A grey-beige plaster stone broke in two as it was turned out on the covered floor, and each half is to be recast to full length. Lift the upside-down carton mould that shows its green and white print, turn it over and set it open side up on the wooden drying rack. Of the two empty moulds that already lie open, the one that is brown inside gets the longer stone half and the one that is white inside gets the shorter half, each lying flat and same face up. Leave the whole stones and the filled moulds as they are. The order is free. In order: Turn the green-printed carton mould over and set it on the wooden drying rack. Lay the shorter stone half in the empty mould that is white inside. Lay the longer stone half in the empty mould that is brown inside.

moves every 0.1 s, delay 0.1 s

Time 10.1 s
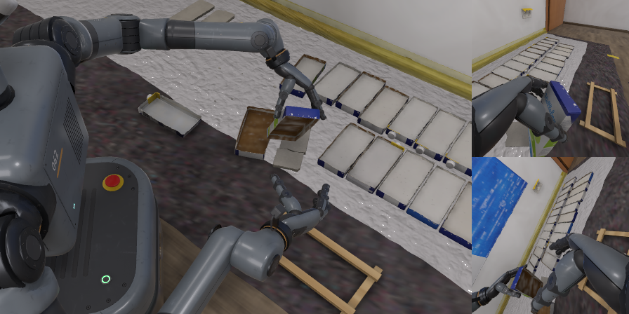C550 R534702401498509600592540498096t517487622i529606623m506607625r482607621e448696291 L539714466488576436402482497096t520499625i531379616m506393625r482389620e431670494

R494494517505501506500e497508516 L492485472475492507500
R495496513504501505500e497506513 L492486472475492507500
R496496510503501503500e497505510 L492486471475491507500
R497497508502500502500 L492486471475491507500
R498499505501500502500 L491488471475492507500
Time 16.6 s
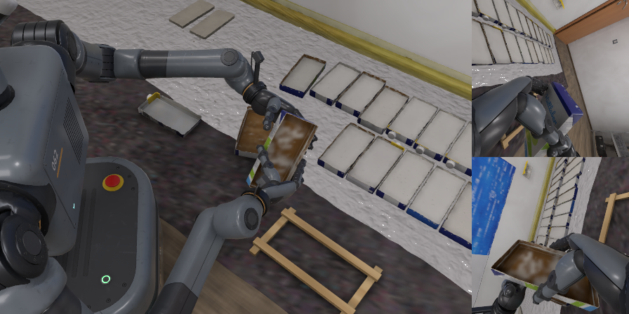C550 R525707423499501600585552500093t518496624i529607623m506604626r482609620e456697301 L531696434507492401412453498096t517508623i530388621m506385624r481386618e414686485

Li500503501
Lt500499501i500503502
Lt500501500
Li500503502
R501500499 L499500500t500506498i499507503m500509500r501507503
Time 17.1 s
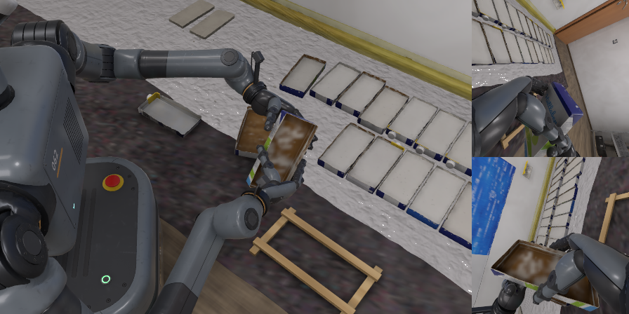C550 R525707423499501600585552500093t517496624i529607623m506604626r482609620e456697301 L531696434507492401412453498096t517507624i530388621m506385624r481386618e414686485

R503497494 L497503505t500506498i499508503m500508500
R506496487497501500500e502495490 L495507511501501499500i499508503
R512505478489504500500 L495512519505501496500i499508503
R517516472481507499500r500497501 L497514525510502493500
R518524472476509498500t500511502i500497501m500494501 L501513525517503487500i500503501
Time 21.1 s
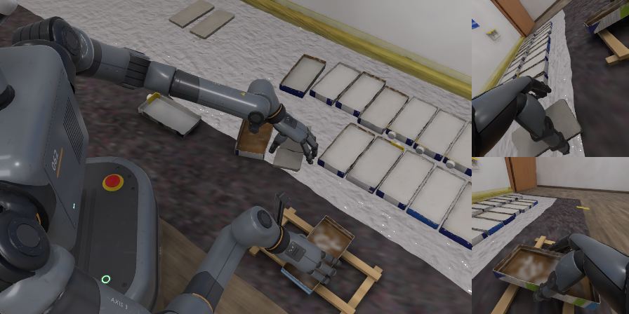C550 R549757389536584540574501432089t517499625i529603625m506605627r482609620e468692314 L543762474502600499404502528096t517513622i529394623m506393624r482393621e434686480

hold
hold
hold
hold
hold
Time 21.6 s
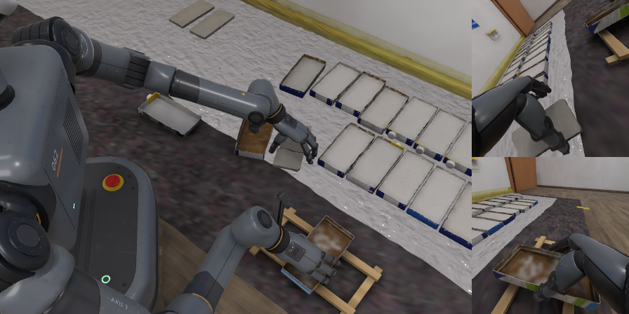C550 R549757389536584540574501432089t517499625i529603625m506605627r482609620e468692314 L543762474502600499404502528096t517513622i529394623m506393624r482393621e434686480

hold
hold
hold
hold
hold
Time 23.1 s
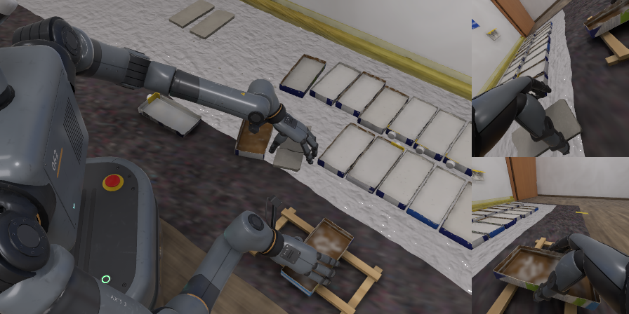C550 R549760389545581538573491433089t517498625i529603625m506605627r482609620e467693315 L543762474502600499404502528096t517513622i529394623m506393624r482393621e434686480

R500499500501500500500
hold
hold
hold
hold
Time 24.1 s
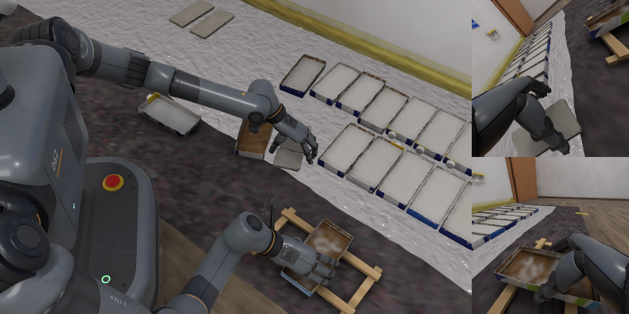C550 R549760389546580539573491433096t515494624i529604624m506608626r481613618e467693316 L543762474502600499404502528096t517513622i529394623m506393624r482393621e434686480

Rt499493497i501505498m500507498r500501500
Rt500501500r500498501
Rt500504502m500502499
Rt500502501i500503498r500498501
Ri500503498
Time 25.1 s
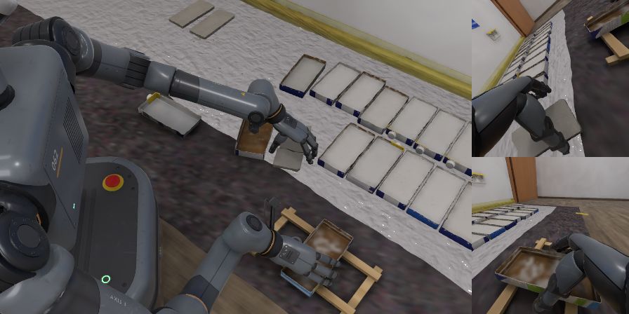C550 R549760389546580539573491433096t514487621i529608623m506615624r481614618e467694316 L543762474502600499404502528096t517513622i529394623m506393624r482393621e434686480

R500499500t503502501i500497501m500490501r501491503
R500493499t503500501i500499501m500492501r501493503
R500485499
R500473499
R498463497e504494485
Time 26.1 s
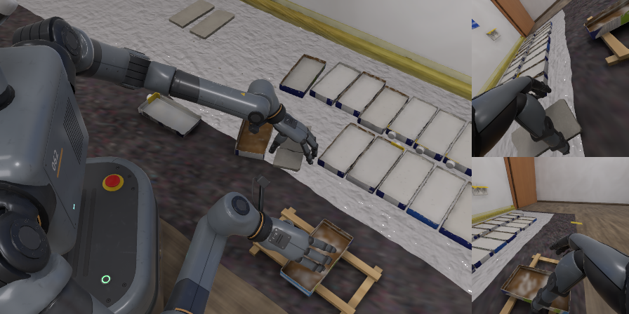C550 R539731384546580539573491433096t517487622i529606623m506607625r482607621e466691301 L543762474502600499404502528096t517513622i529394623m506393624r482393621e434686480

R473465488499500500500e492497482
R482477491e495498489
R489486495e497498494
R495494498
hold
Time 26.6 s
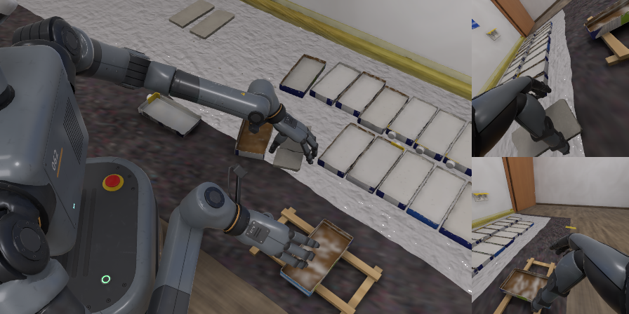C550 R528717379546580538573490433096t517487622i529606623m506607625r482607621e462689292 L543762474502600499404502528096t517513622i529394623m506393624r482393621e434686480

hold
hold
hold
hold
hold
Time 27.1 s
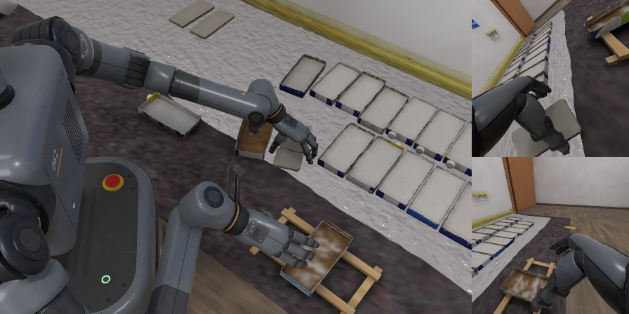C550 R528717379546580538573490433096t517487622i529606623m506607625r482607621e462689292 L543762474502600499404502528096t517513622i529394623m506393624r482393621e434686480

hold
hold
hold
hold
hold
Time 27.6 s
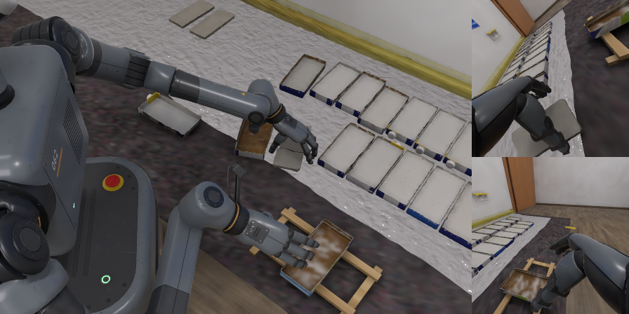C550 R528717379546580538573490433096t517487622i529606623m506607625r482607621e462689292 L543762474502600499404502528096t517513622i529394623m506393624r482393621e434686480

hold
hold
hold
hold
hold
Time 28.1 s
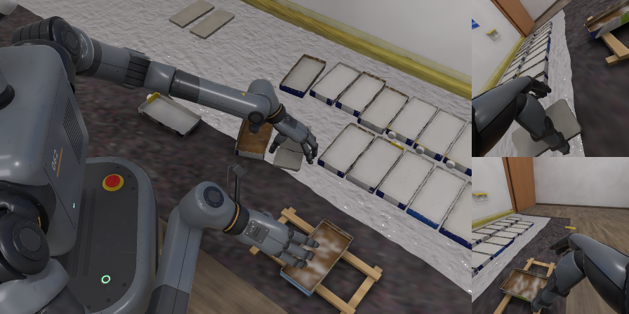C550 R528717379546580538573490433096t517487622i529606623m506607625r482607621e462689292 L543762474502600499404502528096t517513622i529394623m506393624r482393621e434686480

hold
Lr501515501
Lr504548490
Lr505561467
Lr503550450
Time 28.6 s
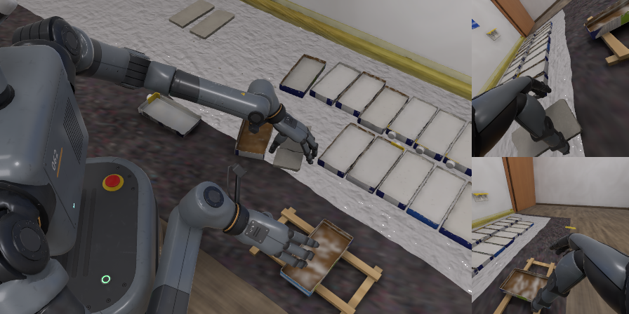C550 R528717379546580538573490433096t517487622i529606623m506607625r482607621e462689292 L543762474502600499404502528096t517513622i529394623m506393624r485425619e434686480

Lr501523458
hold
Lr500501493
Lr500499495
hold
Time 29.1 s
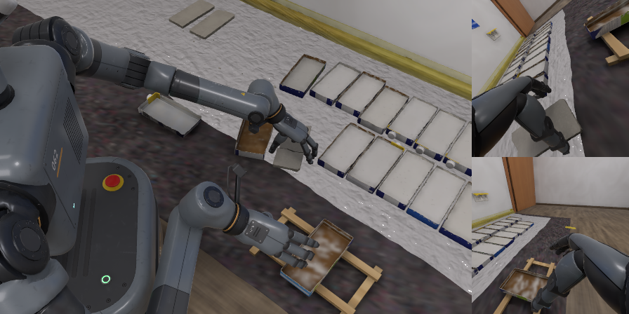C550 R528717379546580538573490433096t517487622i529606623m506607625r482607621e462689292 L543762474502600499404502528096t517513622i529394623m506393624r487461570e434686480

L500500500t500496501i500504501m500505500
L499502501
L498503501500501500500
L497504501
L498505502
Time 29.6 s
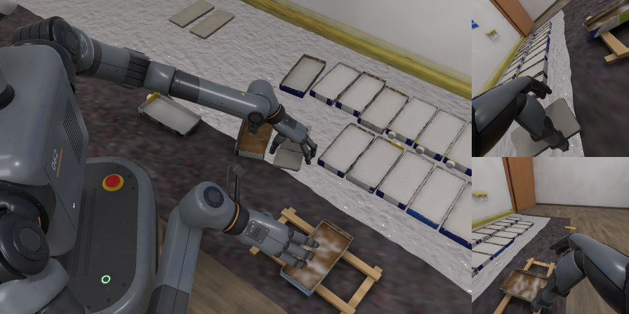C550 R528717379546580538573490433096t517487622i529606623m506607625r482607621e462689292 L542763474502600499404502528095t517509623i529398624m506397624r487460567e434686480

L498505502
L499505501500501500500
L499505500
L500505500
L500505500
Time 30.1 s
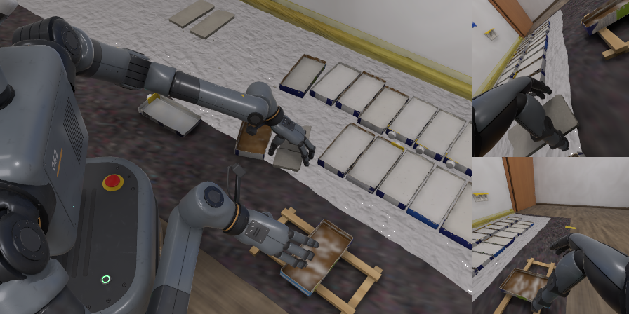C550 R528717379546580538573490433096t517487622i529606623m506607625r482607621e462689292 L541766475502600499404502529095t517509623i529398624m506397624r487460567e435686479

L500505500
L500505499
L500505500
L500505500
L500505500
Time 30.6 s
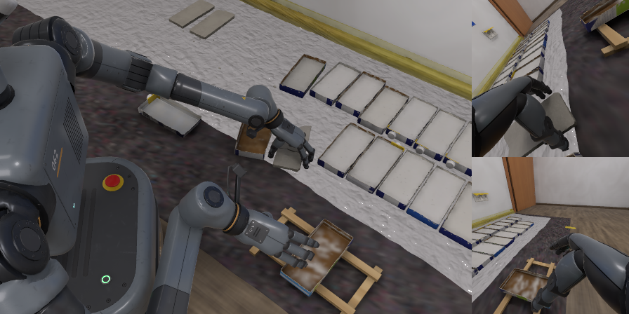C550 R528717379546580538573490433096t517487622i529606623m506607625r482607621e462689292 L541768475502600499404502529095t517509623i529398624m506398624r487460567e436687478

L500500500
hold
Lt499499501m500500501
hold
hold
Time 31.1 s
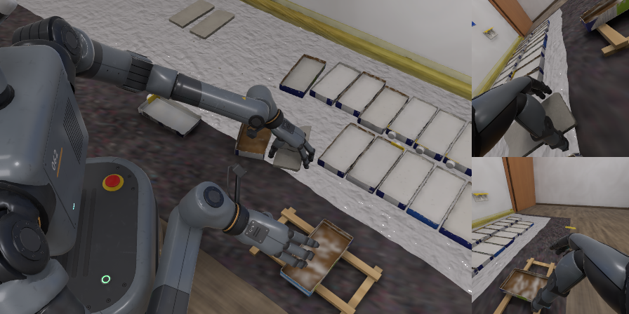C550 R528717379546580538573490433096t517487622i529606623m506607625r482607621e462689292 L542768475502600499404502529095t517509623i529398624m506398625r487460567e436687478

hold
Lt500499501i500501501
L499501500t500492501i499507501m500505500
Lt500487500i499513500m500511499
Lt500490500m500511500
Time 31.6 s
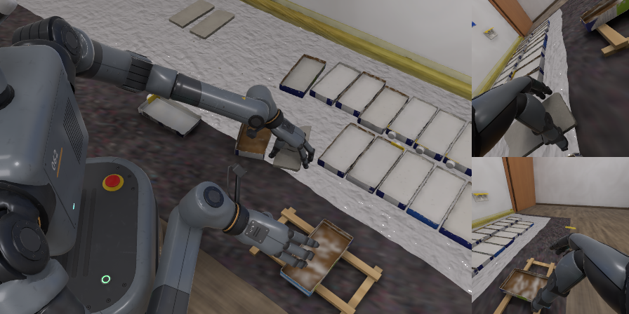C550 R528717379546580538573490433096t517487622i529606623m506607625r482607621e462689292 L541768475502600499404502529089t516506624i528402626m506399625r487460567e436687478

Lt500505499i500502500m500512500
Lt501504499i500497500m500503500
Lt501495501i500503500r500500499
Lt501485502i499507500m500504500r500500497
Lt501481502i499510500m500507500
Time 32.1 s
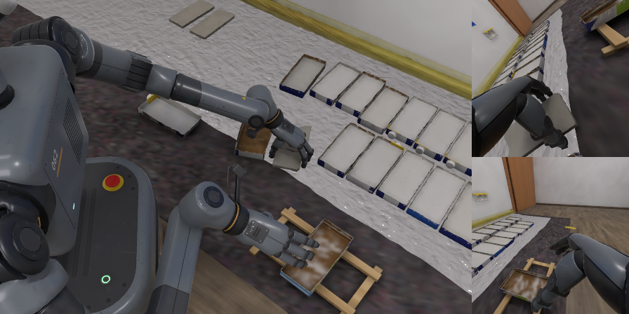C550 R528717379546580538573490433096t517487622i529606623m506607625r482607621e462689292 L541768475502600499404502529080t517505624i528408625m506409624r487460567e436687478

Lt500484502m500508500r500500497
Lt500483501i499509500m500509499r500500497
Lr500500497
Lr500500497
Lm500508500r500500497
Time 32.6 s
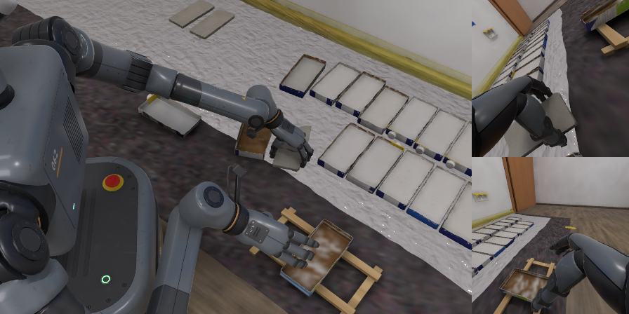C550 R528717379546580538573490433096t517487622i529606623m506607625r482607621e462689292 L541768475502600499404502529077t516503624i528410625m506410624r487460562e436687478

L500496500
L500490499t501483502r500499497
L500479499
L499469499
L493466502501501498500r500499499
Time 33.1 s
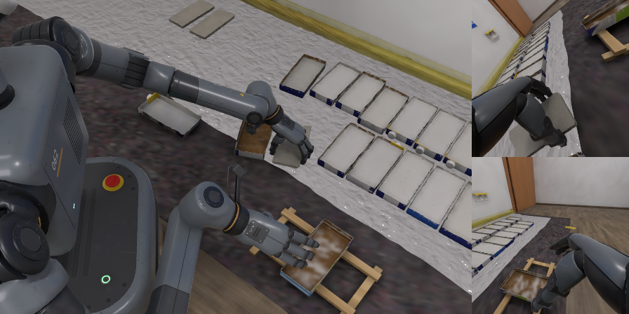C550 R528717379546580538573490433096t517487622i529606623m506607625r482607621e462689292 L541762474502600499404502529077t516503624i528410625m506410625r487459558e434686480

L482469507502502497500
L468476515504503496500
L455482521506504494500
L448486524507505492500
L446486525507505492500
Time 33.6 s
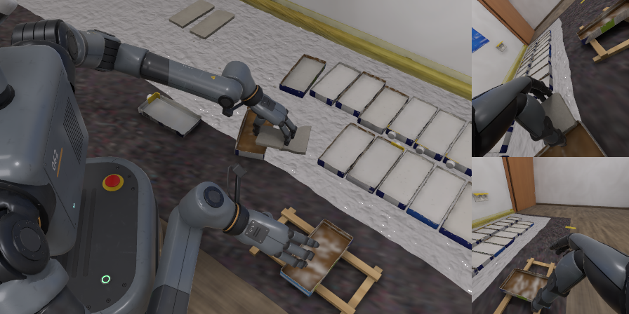C550 R528717379546580538573490433096t517487622i529606623m506607625r482607621e462689292 L525748482510599507406507534077t516503624i528410624m506410625r487458557e416680490

L446487526506505493500
L446490527505505495500
L446493527504505497500
L446496528502505499500
L452499524500505500500
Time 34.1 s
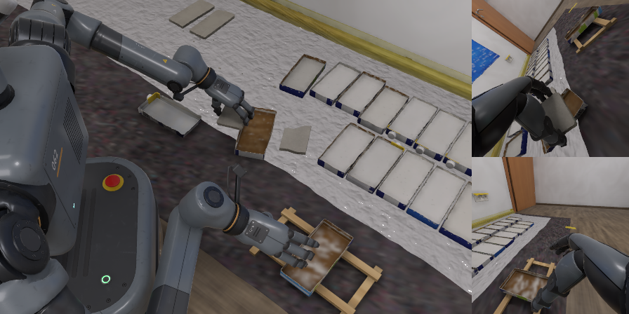C550 R528717379546580538573490433096t517487622i529606623m506607625r482607621e462689292 L497743496522596515411513544077t516503624i528410624m506410625r487458557e388660498

L462501519499504502500
L467502519499503503500e540436510
L466502522499503503500e531455503
L458505524497504506500e517473499
L451508526495505508500
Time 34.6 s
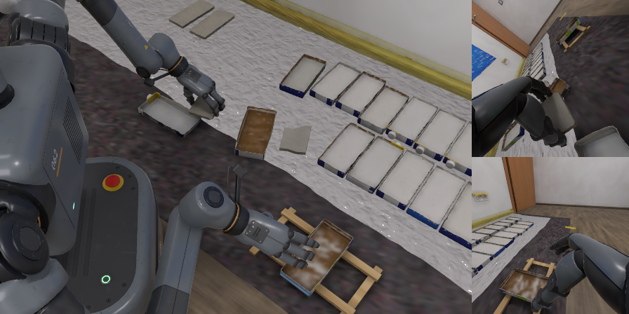C550 R528717379546580538573490433096t517487622i529606623m506607625r482607621e462689292 L476744507519597512414511550077t516503624i528410624m506410625r487458557e399626504

L447510527493505510500
L449511526493505510500
L457514522495504508500
L468516516496503506500
L481520510
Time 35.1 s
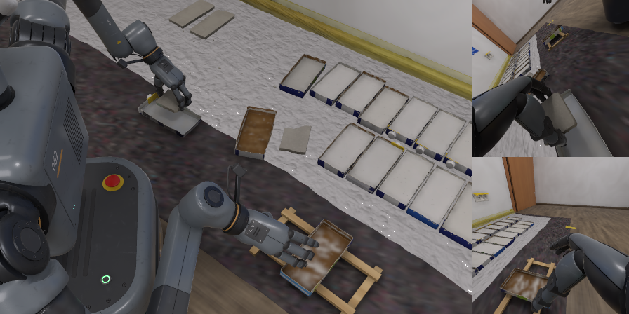C550 R528717379546580538573490433096t517487622i529606623m506607625r482607621e462689292 L450750520504600501417503556077t516503624i528410624m506410625r487458557e399626504

L491522505499500502500
L497518501
L500511500
L501505500
hold
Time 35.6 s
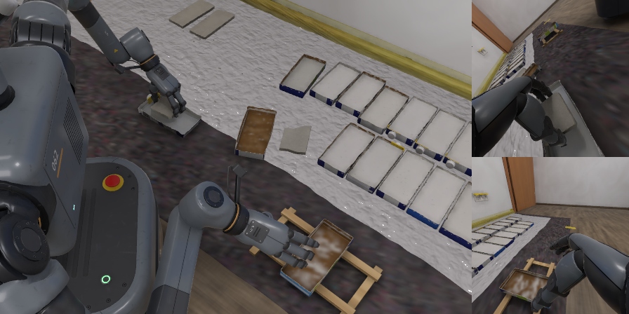C550 R528717379546580538573490433096t517487622i529606623m506607625r482607621e462689292 L446759521502600499418502557077t516503624i528410624m506410625r487458557e396637504

hold
Lt502484501r500499499
hold
hold
L501501502500501500500
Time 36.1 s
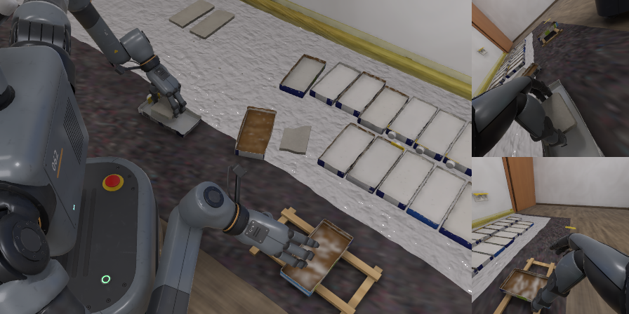C550 R528717379546580538573490433096t517487622i529606623m506607625r482607621e462689292 L446759521502600499418502557077t517503624i528410624m506410625r486457556e396638504

L502503502
L502504501
L501505501
L500505500
L500505500
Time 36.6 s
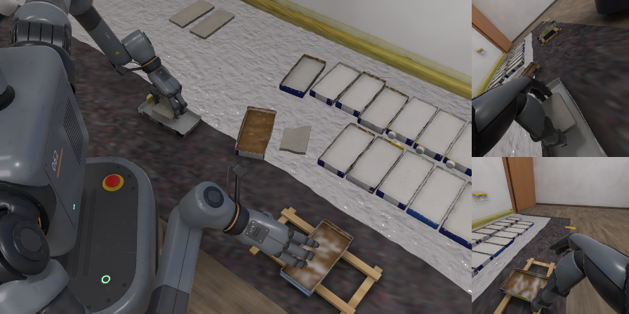C550 R528717379546580538573490433096t517487622i529606623m506607625r482607621e462689292 L447761522502600499418502557077t517503623i528410624m506410625r486457556e396640504

L500504501
L500505500
L500505500
L500505500
L500504500
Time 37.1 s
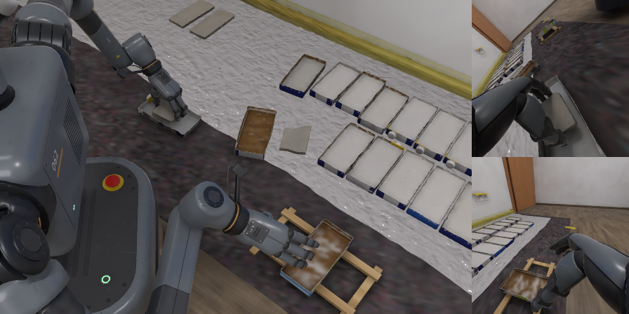C550 R528717379546580538573490433096t517487622i529606623m506607625r482607621e462689292 L447764522502600499418502558077t517503623i528410624m506410625r486457556e396643504

L500504500
L500504500
L500505500
L500505500
L500505500
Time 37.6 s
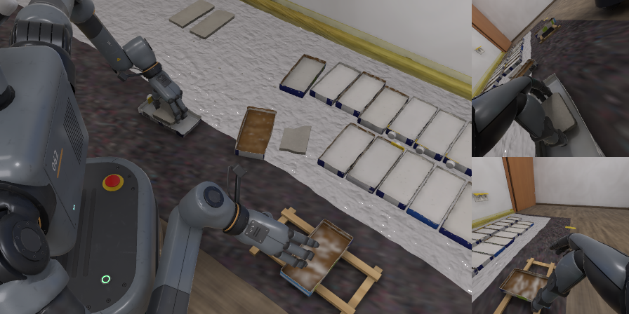C550 R528717379546580538573490433096t517487622i529606623m506607625r482607621e462689292 L447767522502600499418502557077t517503623i528410624m506410625r486457556e396646504

L500504500t500484502i500508501
L500500500
hold
hold
hold
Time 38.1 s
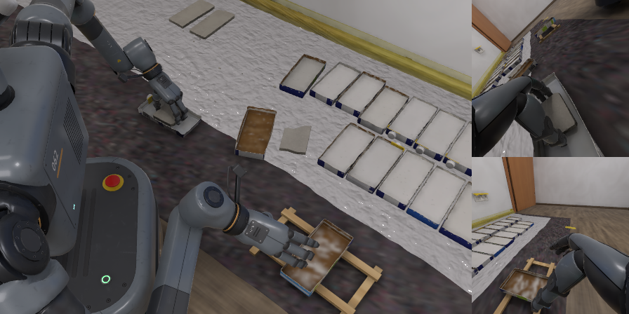C550 R528717379546580538573490433096t517487622i529606623m506607625r482607621e462689292 L447768522502600499418502557077t517503624i528410625m506410625r486457556e396647504

hold
hold
Li500508500
Lt500493501i500504500m500504500
Lt500501500i500499500m500500501
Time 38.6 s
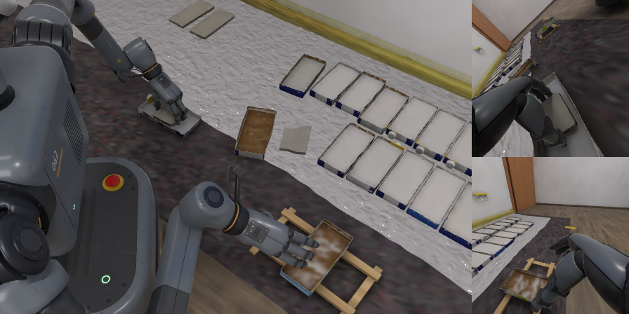C550 R528717379546580538573490433096t517487622i529606623m506607625r482607621e462689292 L447768522502600499418502557077t517503624i528410625m506410625r486457556e396647504

Lm500499500
Lt500501500i500498500m500498500
Lt500501500i500498500m500497499
Lt500502500i500496500m500496500
Lt501507498i501492500m500485500r500502504
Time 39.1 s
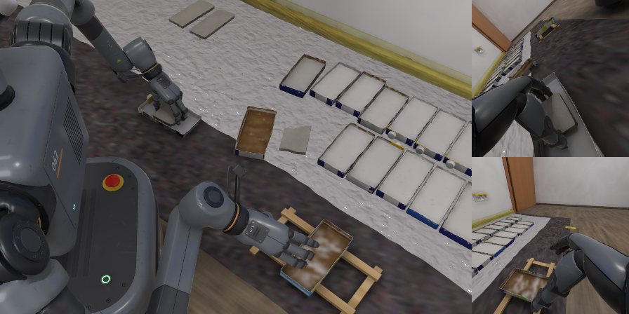C550 R528717379546580538573490433096t517487622i529606623m506607625r482607621e462689292 L447768522502600499418502557083t516506623i528407625m506408624r486457556e396648504

Lt501508498i501491500r500501505
Lt501506498m500486499r500501505
Lt500502500i501494499m500495500r500501506
Lm500499500r500501505
Lr500501504
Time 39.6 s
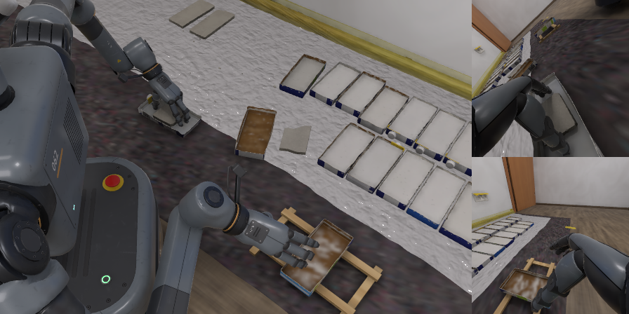C550 R528717379546580538573490433096t517487622i529606623m506607625r482607621e462689292 L447768522502600499418502557096t517514621i529396624m506391624r487459563e396648504

Lr500501502
Lm500501500
Lr500500501
Le494504498
Le490508497
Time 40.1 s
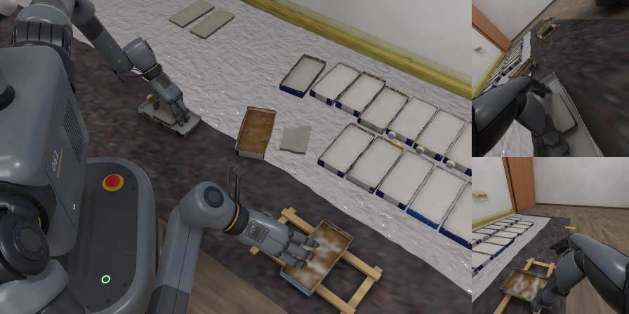C550 R528717379546580538573490433096t517487622i529606623m506607625r482607621e462689292 L447768522502600499418502558096t517513622i529396624m506393624r487460566e396648504

Le489508496
L500498500e490506497
L500492500e491498498
L500486500
L500479501
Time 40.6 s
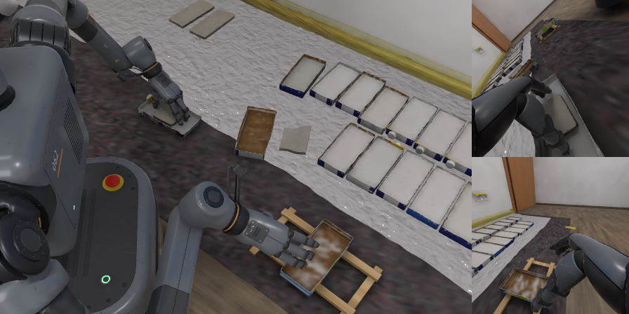C550 R528717379546580538573490433096t517487622i529606623m506607625r482607621e462689292 L447765522502600499418502557096t517513622i529396624m506393624r487460567e391650502

L501475500
L504469499500498499500
L512467496501493497500
L528473491502484492500
L541482486502476488500
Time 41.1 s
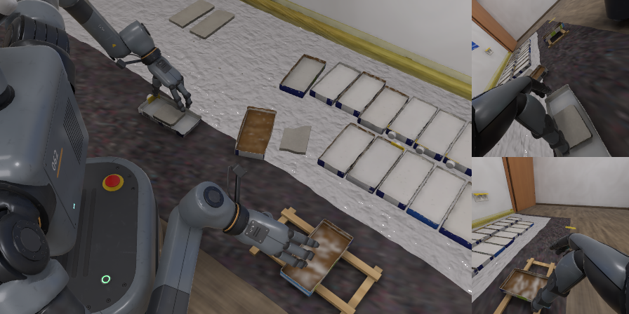C550 R528717379546580538573490433096t517487622i529606623m506607625r482607621e462689292 L451750521505600501414504551096t517513622i529396624m506393624r487460567e390635503

L546487485503472487500
L547487486504471487500
L547488487503471488500
L547489487503471489500e469592451
L550492485502470490500e494602440
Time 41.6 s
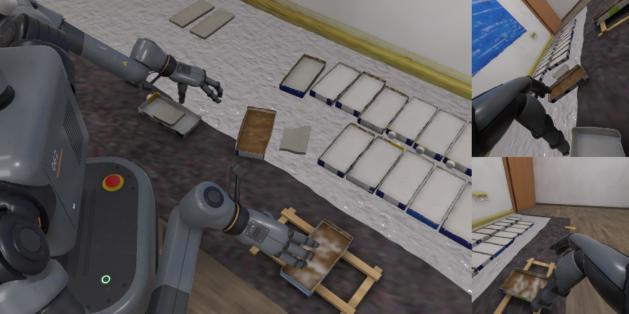C550 R528717379546580538573490433096t517487622i529606623m506607625r482607621e462689292 L476743514523596513403523504096t517513622i529396624m506393624r487460567e370651493

L554495484500469491500e521602432
L557499482498468494500e548591431
L558502482496467497500e567573436
L558504481493468500500
L558506481491469502500
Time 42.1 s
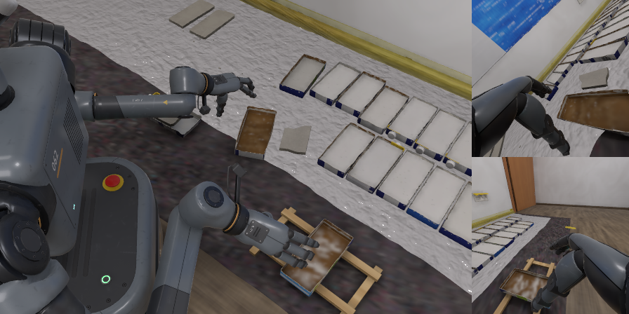C550 R528717379546580538573490433096t517487622i529606623m506607625r482607621e462689292 L504742507522595523420531449096t517513622i529396624m506393624r487460567e384698461

L558508481490470503500e585514476
L558510481489471504500e583499491
L556512483488471505500e582488501
L552514484489473504500e579480498
L540517488492479503500e562478496
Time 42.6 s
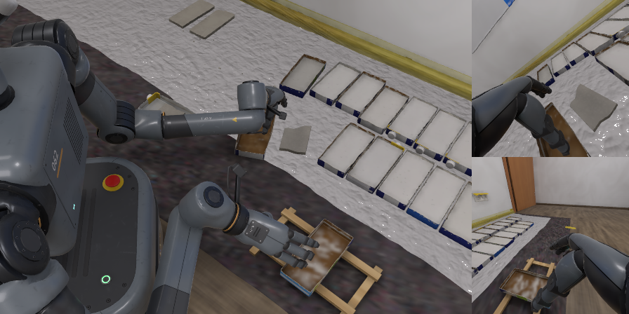C550 R528717379546580538573490433096t517487622i529606623m506607625r482607621e462689292 L532748498504599509459510409096t517513622i529396624m506393624r487460567e428704451

L527520490494486502500e544480500
L515524496497492501500e526486502
L507524498499497500500
L502520499499499500500
L501513499
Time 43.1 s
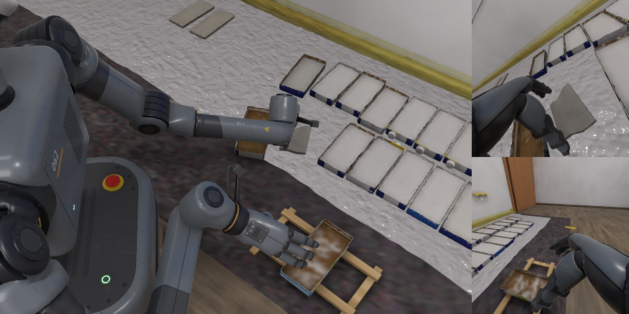C550 R528717379546580538573490433096t517487622i529606623m506607625r482607621e462689292 L542760495500600502477502403096t517513622i529396624m506393624r487460567e449695450

L501506499
L500502499
hold
L500500500
hold
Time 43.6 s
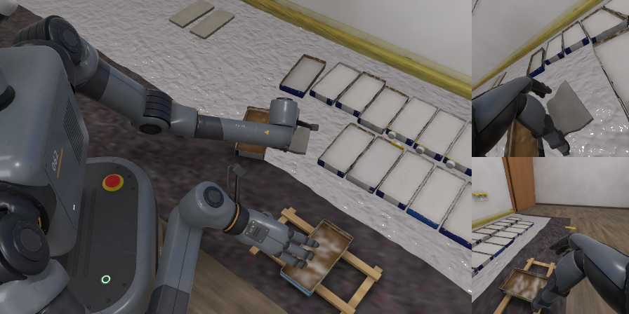C550 R528717379546580538573490433096t517487622i529606623m506607625r482607621e462689292 L542762495500600502477502403096t517513622i529396624m506393624r487460567e451695450

L501502501
L501504502500501500500
L502504503
L502504502
L501505501
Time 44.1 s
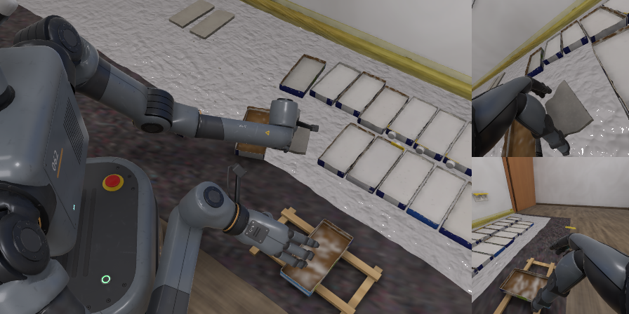C550 R528717379546580538573490433096t517487622i529606623m506607625r482607621e462689292 L543764496500600502477502403096t517513622i529396624m506393624r487460567e452694450

L499506501
L500505500
L500505500
L500505500
L500506500
